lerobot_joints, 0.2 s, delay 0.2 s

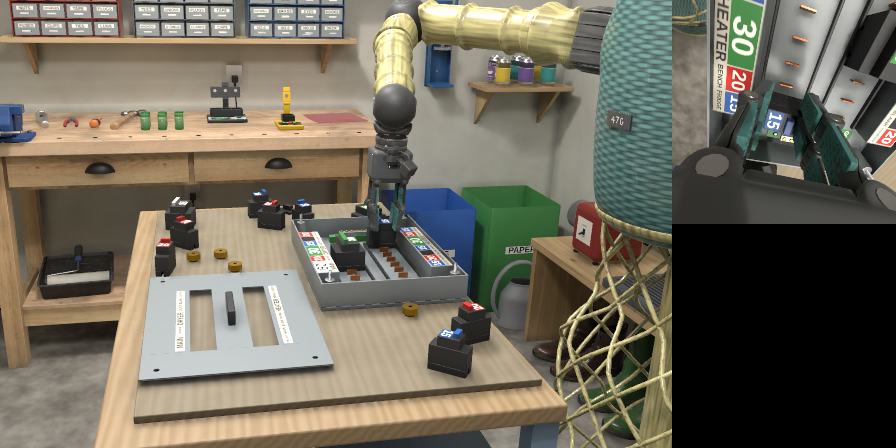R joints 99 67 62 135 -105 -74 -12, 513 -283 87, 4 -3 -100, 99 -14 4, 33. Torso joints 754. Base. Camera 1054 1020 528, -30 -90 -31, -95 31 2
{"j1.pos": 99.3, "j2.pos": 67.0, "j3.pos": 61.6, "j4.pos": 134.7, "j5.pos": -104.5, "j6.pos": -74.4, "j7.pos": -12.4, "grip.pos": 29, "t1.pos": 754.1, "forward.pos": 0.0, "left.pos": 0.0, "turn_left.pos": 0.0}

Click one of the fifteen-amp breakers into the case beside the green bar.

{"j1.pos": 99.3, "j2.pos": 67.0, "j3.pos": 61.5, "j4.pos": 134.6, "j5.pos": -104.5, "j6.pos": -74.3, "j7.pos": -12.6, "grip.pos": 39, "t1.pos": 754.1, "forward.pos": 0.0, "left.pos": 0.0, "turn_left.pos": 0.0}
